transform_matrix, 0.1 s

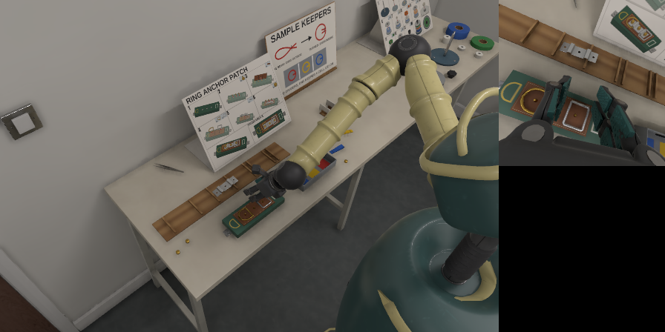R 650 -111 872, 57 3 -82, 8 -100 2, 48. Camera 69 470 1943, 48 -45 -75, -69 -73 0
matrix: 0.814 0.080 0.575 0.650 0.076 -0.997 0.032 -0.111 0.575 0.017 -0.818 0.872; gripper: 0.048

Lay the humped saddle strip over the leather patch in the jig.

matrix: 0.822 0.228 0.523 0.664 0.198 -0.974 0.113 -0.107 0.535 0.010 -0.845 0.877
